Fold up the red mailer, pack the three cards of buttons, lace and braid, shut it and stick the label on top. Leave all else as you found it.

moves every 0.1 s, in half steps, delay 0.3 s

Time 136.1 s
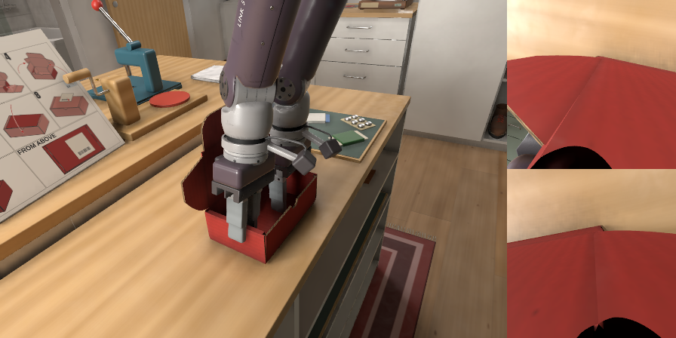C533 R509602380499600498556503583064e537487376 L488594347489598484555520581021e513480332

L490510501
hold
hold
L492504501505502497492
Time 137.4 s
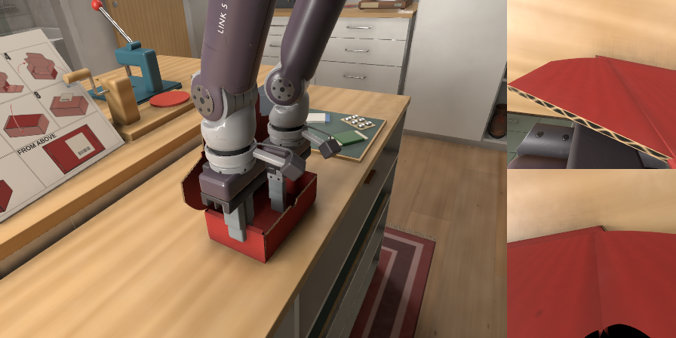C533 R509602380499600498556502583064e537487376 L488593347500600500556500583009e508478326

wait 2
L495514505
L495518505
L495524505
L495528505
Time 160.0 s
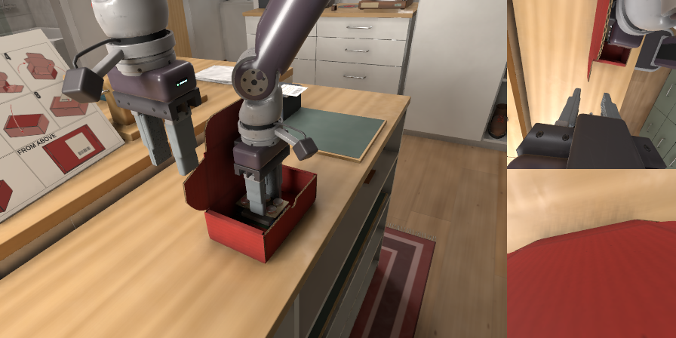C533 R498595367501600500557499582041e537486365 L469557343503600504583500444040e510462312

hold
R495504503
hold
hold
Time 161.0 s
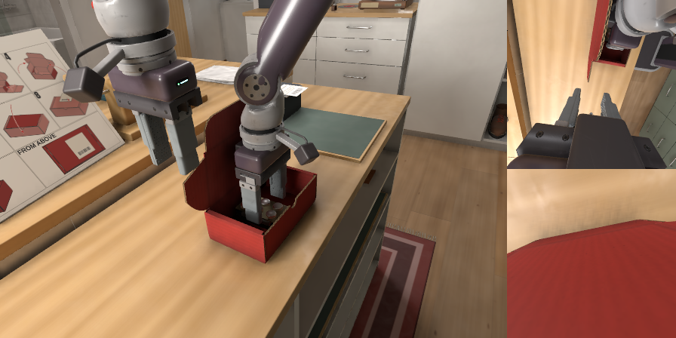C533 R499590368500600500554500584068e541479366 L469557344503600504583500444040e510462312

R536434560500420498494 L500506516502502502500
R522442560500414498500 L498508516503502505500
R512446560502410498500 L500508514503500505500
R494456558506408503500 L502504514503500505500
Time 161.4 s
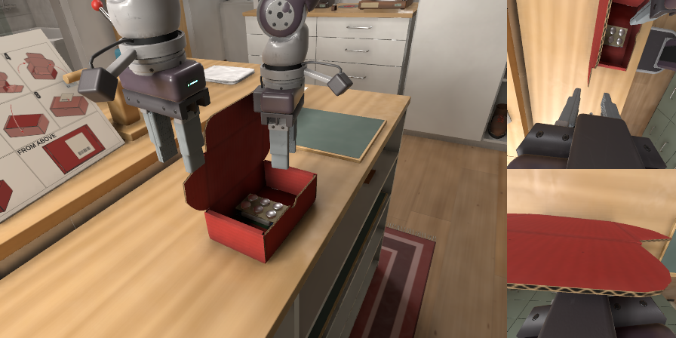C533 R509573376499600500525500597046e549467370 L471557346500600506583503444040e511461313

R476468555507408507500 L502504514
R461480551509412511500 L500506514502500502500
R455488546508422513500 L498506514502500502500
R465494532505448509500 L499504510502500502500
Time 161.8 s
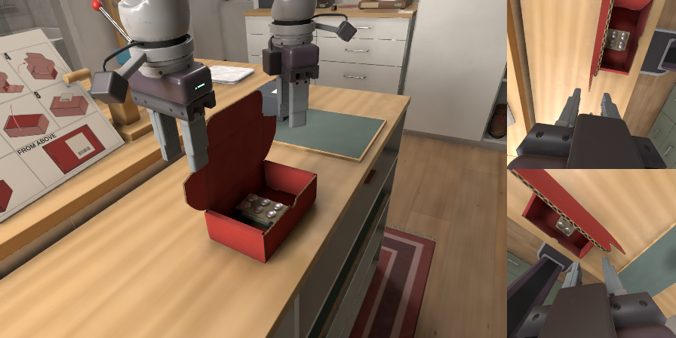C533 R512562387498600500461499592040e556460375 L472558348497600509582507443040e512461313

R482498516503478505500
R491500505502494502500
hold
hold
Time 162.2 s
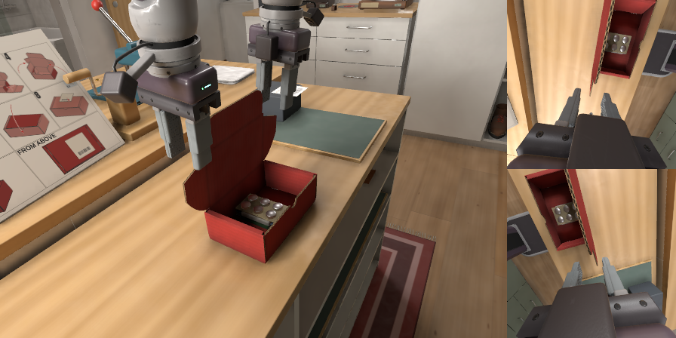C533 R505558396490599501420491559040e556461379 L472559350495599510582510443040e513461314

hold
hold
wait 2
L497500504
hold
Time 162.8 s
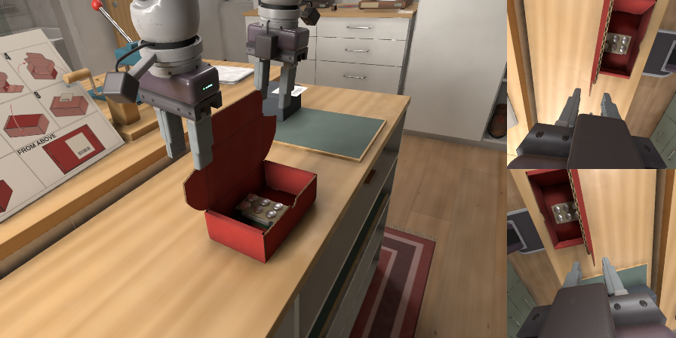C533 R504558396489599501418490556040e556461379 L473559350495599510582510443040e513461314

L495502503
hold
R495508503 L495508503
R495532507 L497530506
R493556509500498500496 L497554508500498500496
R491554509 L495556507
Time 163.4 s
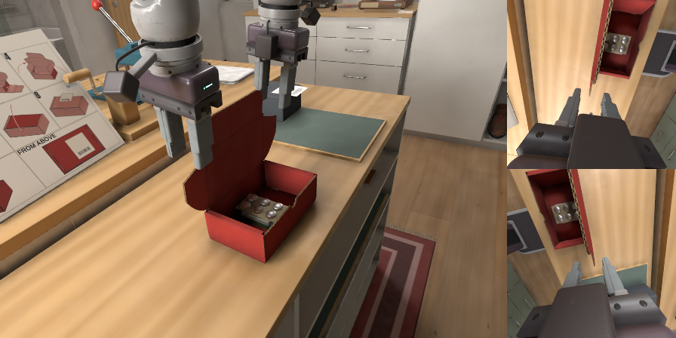C533 R504558396489599501418490557040e556461379 L473559350495599510582510443040e513460314

R491538507 L493538507
R495520503 L495518503
hold
hold
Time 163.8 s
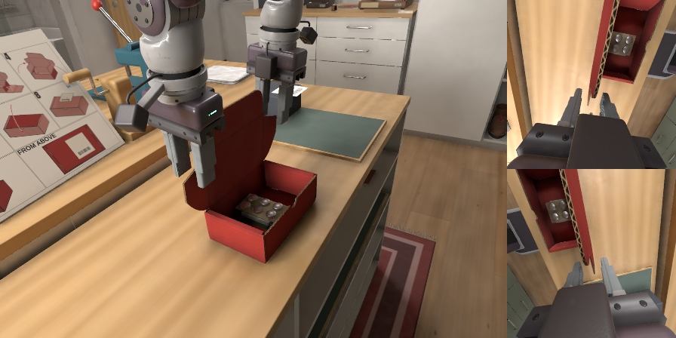C533 R504568398489599501418490556036e552466381 L472569351495599510582510444036e510466317

R496502501500500500464 L495504503500500500464
hold
hold
hold
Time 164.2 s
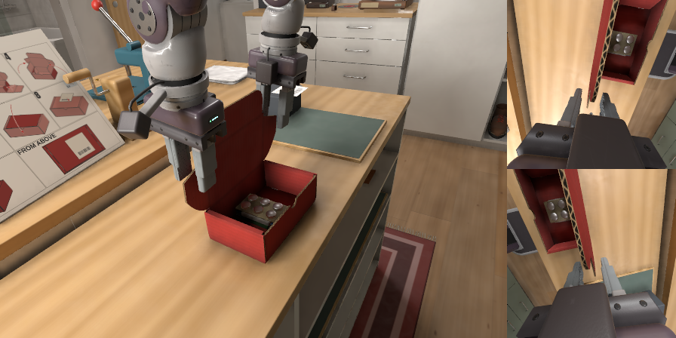C533 R504569398489599501418490556028e552466381 L473569351495599510582510444007e510466317

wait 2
L497504504
R496502501500506500500 L498504502500494500500
R498504500498522500500 L502504500502480498500
R503504496496542501500 L506504499505460497500
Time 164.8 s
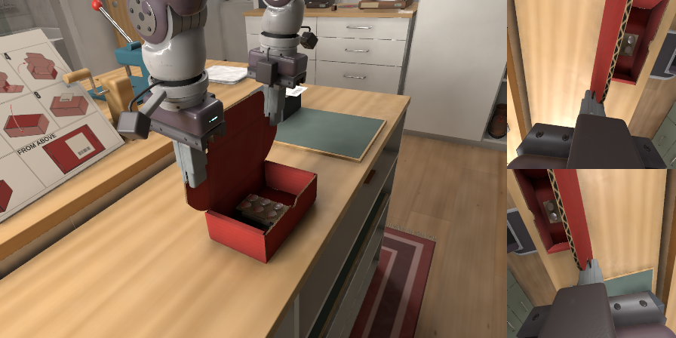C533 R504569398488599501418490556002e552466381 L472569351494599510582510444002e510466317

R507504491494562503500 L510506499505440495500
R508504485492578503500 L514506500505422493500
R504504482490590501500 L518506502505408491500
R499504480490596503500 L520506505507402491500
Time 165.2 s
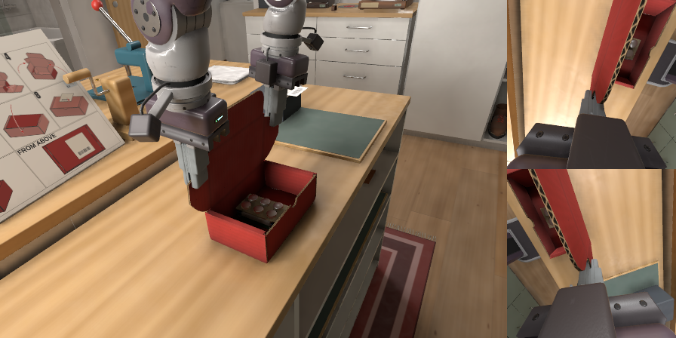C533 R505569397487599502432490572002e553465380 L474569350493599511592511463002e511464316

R497504475491602505500 L523506509509398493500
R498506473491600507500 L522506513511400495500
R493506475491594509500 L520506515513406496500
R491506479492584511500 L516506516513416496500
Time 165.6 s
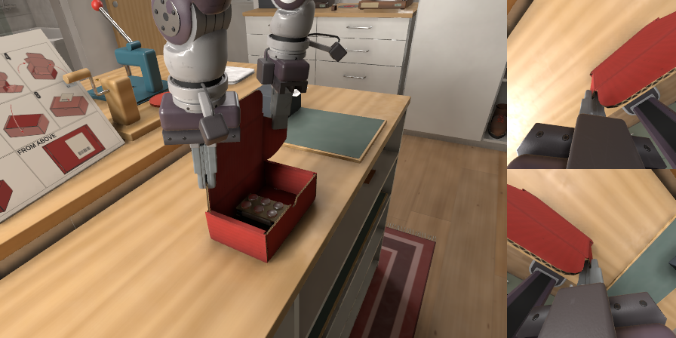C533 R506569393487599505483493598002e554464378 L478569350491599510598507520002e513463317

R490506483492570511500 L512506516514430498500
R492506487496552512500 L509506511514448502500
R497506492500534512500 L505506505513468506500
R501506496503518510500 L501506504509484507500
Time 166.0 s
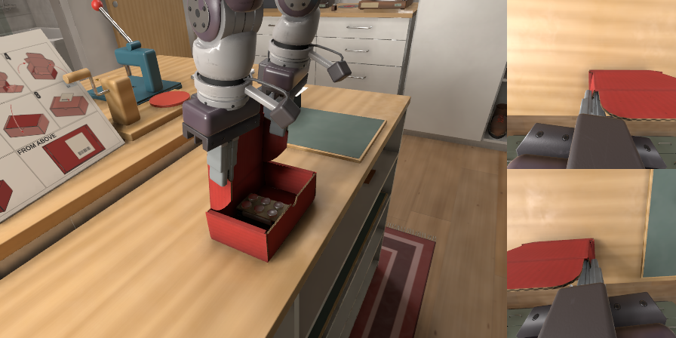C533 R506570387485598511555499583002e553463372 L483570352485598510557501582002e518461319

R498502500
L495502503502498500500
hold
R494502503
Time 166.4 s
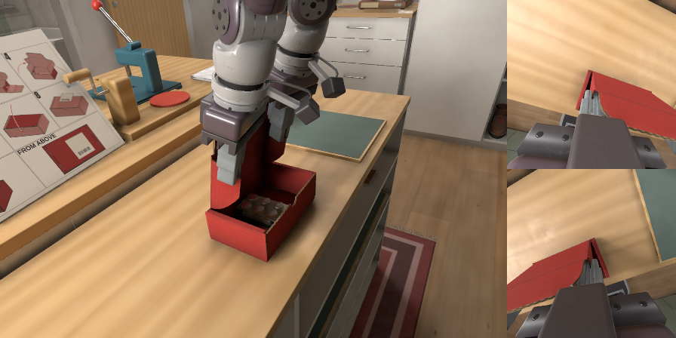C533 R506570386480597516571504570002e554463370 L485571353478597513539496592002e520461319

R495502503502500502500 L490502501501500504500
R497502504507500509500 L492502499505500511500
R502504498508500513500 L498502500508500513500
R505504497508502513500 L502502498511498512500
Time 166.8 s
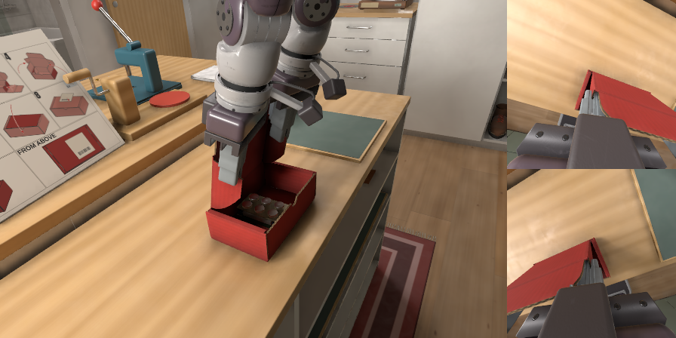C533 R506570385479597516572504570002e554462370 L485571353478597514538496592002e520460319

R505506497507502511500 L504504499509498509500
R503506496507500511500 L502506498509500509500
R503508496507500511500 L502508498509502511500
R502508498509498509500 L502508498507502511500
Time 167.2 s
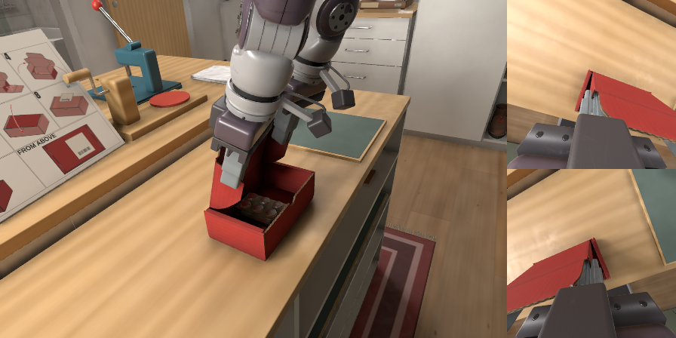C533 R507571385471593521571506570002e558463368 L486572352470593519539494592002e523461317

R502506498509496509500 L502508498507504511500
R502508498509496509500 L500508498507504511500
R502508498509496509500e555504481 L501510496506502513500e558516443
R502510498509496509500e536488485 L501510496504502513500e546506456
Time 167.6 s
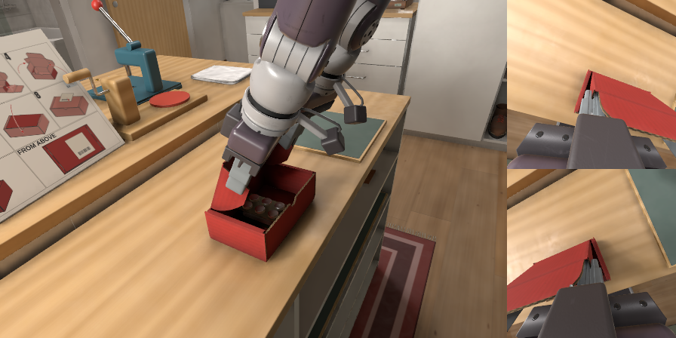C533 R509573384464589526570508571002e565468365 L487573351462589524540492591002e531467310

R504510501509498509500e530486486 L500510498504504513500e539498465
R504512501507498507500 L500512500505504511500e532492474
R504514499507498507500e538494485 L500514498507502511500e527492478
R506514499509498507500e528490486 L502514498507502509500e525492481
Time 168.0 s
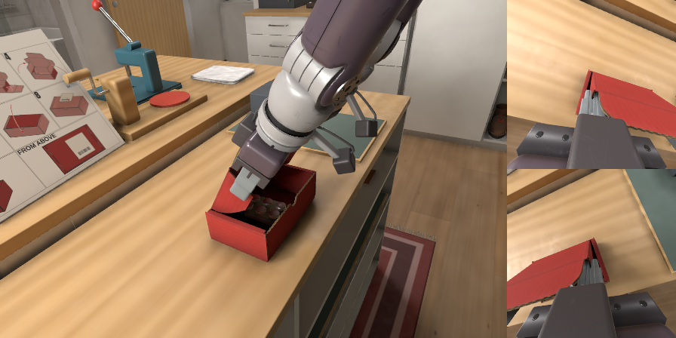C533 R510574383456584531567508574002e571472363 L489575350455584529544493590002e537473304

R502512498505498505500 L502514500503502506500e520488485
Le520486485
L498508502500500498500
hold
